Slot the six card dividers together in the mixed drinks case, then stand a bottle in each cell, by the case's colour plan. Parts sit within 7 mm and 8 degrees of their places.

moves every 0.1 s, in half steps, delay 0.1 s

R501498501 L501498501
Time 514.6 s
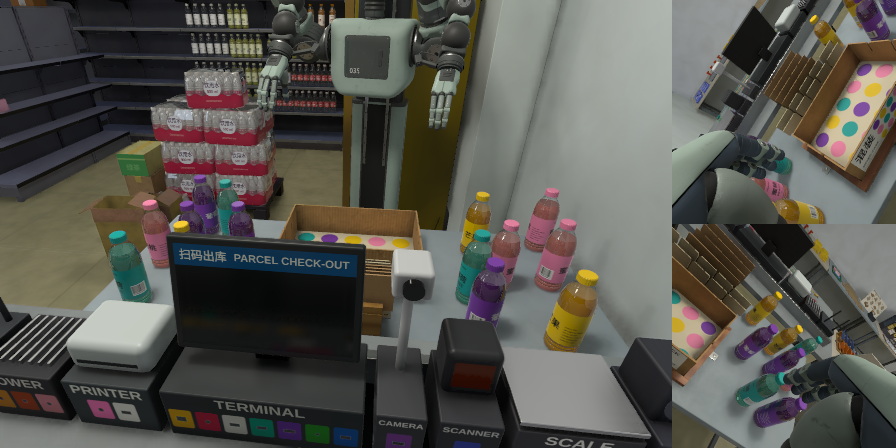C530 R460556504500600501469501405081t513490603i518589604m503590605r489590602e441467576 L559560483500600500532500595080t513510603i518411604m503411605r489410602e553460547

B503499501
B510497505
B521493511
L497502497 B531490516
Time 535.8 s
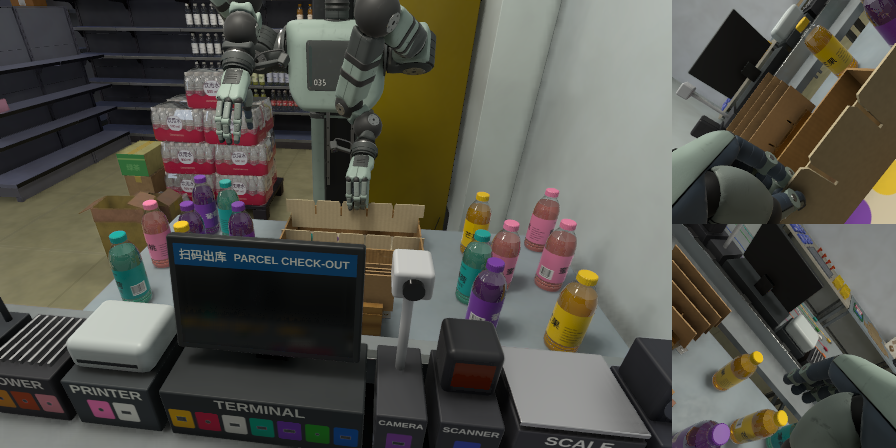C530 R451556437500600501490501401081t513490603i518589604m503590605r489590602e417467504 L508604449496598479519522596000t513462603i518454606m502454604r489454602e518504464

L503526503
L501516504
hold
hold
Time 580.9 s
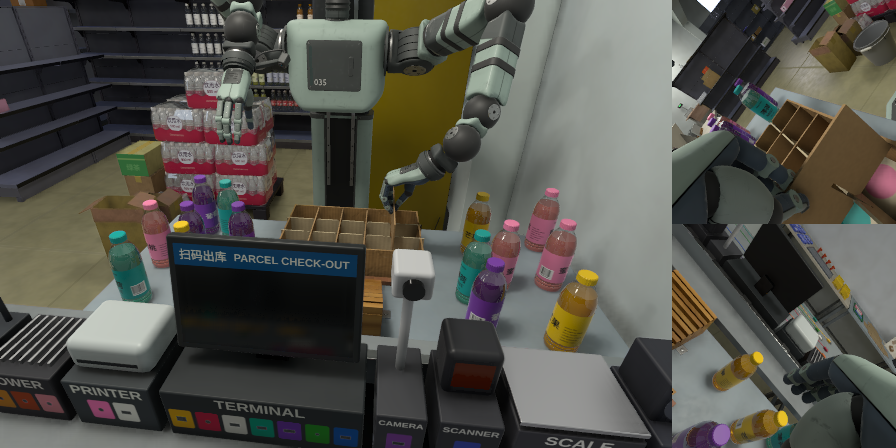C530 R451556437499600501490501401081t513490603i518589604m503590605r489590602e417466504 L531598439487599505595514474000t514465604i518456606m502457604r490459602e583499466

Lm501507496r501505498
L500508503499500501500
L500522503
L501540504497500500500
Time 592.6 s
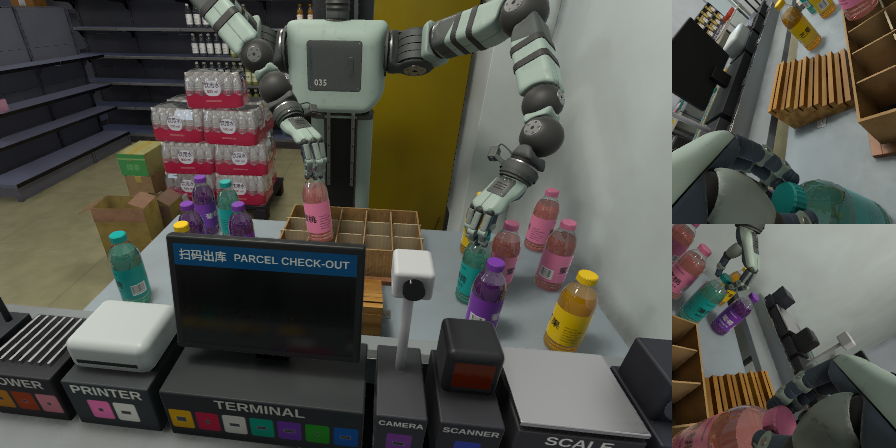C530 R487576433512597479555476420018t513524604i518553606m504557606r490549602e420486481 L567594402500600499583500556024t512480605i518444605m504441605r490447602e593503471

R501506501 Lt501487497i500506498m500504499
hold
R497496503 Lm500504499
hold
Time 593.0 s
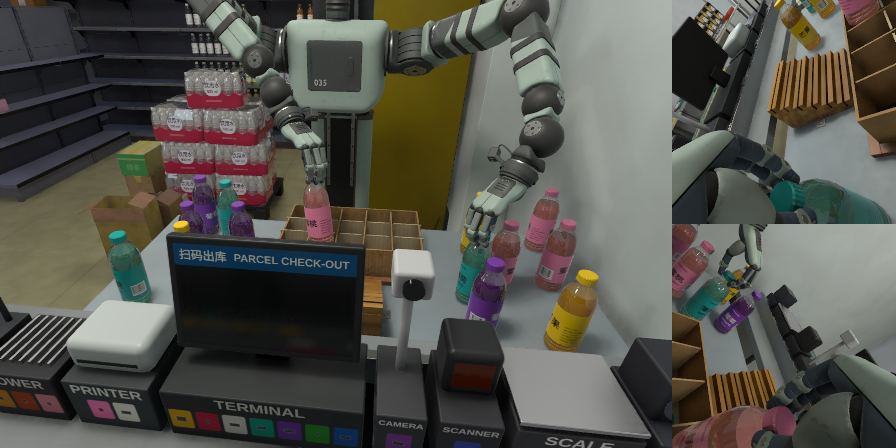C530 R487578433512597479555476420019t513524604i518553606m504557606r490549602e420487481 L567594402500600499583500556021t513477604i518445605m503442605r490448602e593503471

Lm500505499
hold
L497496503
L496496501
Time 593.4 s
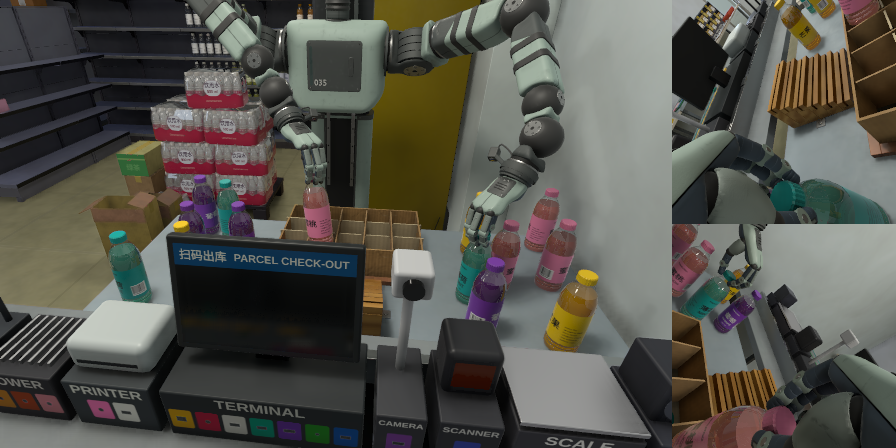C530 R487578432512597479555476420019t513524604i518553606m504557606r490549602e420487481 L567594402500600499583500556021t513477604i518445605m503442605r490448602e593503471

hold
hold
hold
R503498500504500502500 L498488504
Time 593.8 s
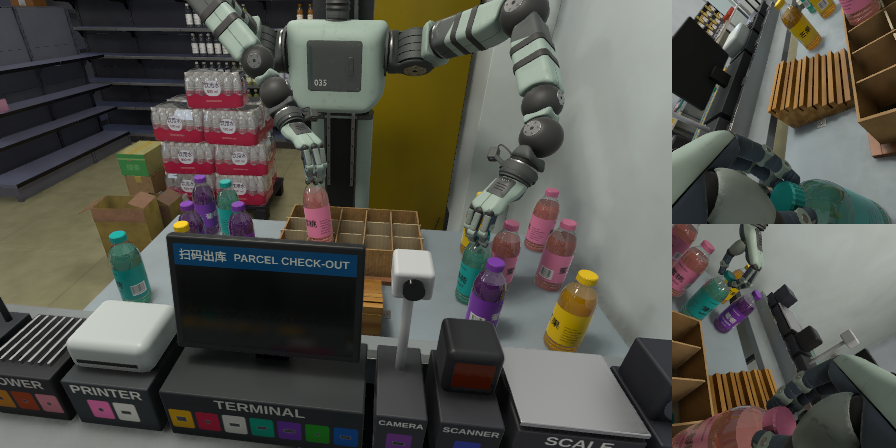C530 R487578432512597479555476420019t513524604i518553606m504557606r490549602e420487481 L567594402500600499583500556020t513477604i518445605m503442605r490448602e593503471

R507504493510500505500 L498478504
R513512488516500509500 L496462504499500501500t499489497
R516520485520500514500 L491450505497498503500t499488497i499506499m501506498
R516522485523500514500 L487436509496496504500t499486496i499507498
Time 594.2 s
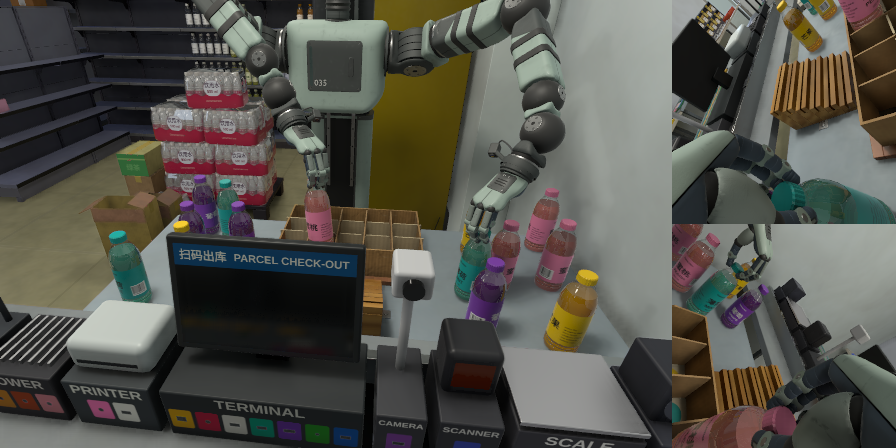C530 R489581430507599489556487418019t513524604i518553606m504557605r490549602e428486478 L566590402500600499583501556020t513477604i518445605m503442606r490448602e594499473

R515524487521500511500 L479432513496496504500t500485496i499508498
R507532493511500506500 L472430517494496505500t501484495i500509497m500509497r500502500
R501540499 L462430520494496505500
R497534503 L452438527494496505500r500502500
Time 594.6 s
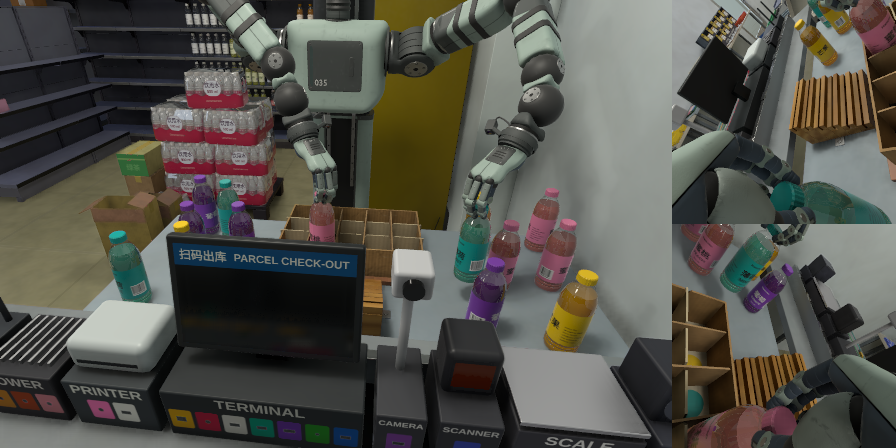C530 R491587428500600500557500418019t513523604i518553606m504557605r490549602e434489475 L563579404497600496581505558019t512476604i517446605m503442606r490448602e595493478

R497526503500500500500t500511497i499492497m500495498 L441448533494494505500e506474527
R499514501t500504499i500497499m500498499 L436460536494494505500
R500504503t500499500i500501500m500501500 L431466537494496505500
Rr500501500 L428474537494496505500
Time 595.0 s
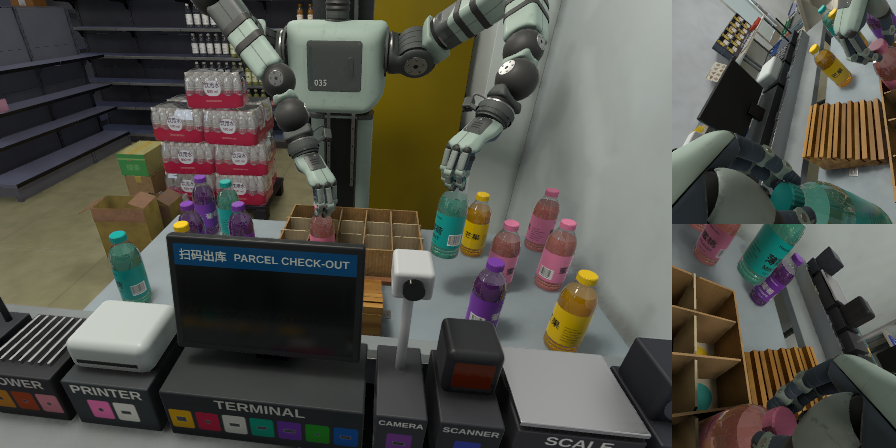C530 R491594428500600500557501418020t513522604i518553606m503556605r490549602e435494472 L550568410492599491578512561019t513476604i518447605m503442606r490449602e596485486

Ri500501500m500502500r500502500 L426478537495496507500
Rt500499500i500501500 L424482538495496507500
R497498503t500497500i500503500m500503500r500504500 L427486538494496505500
R497480503t499493500i500509499m500506500r500509500 L425494540494496505500
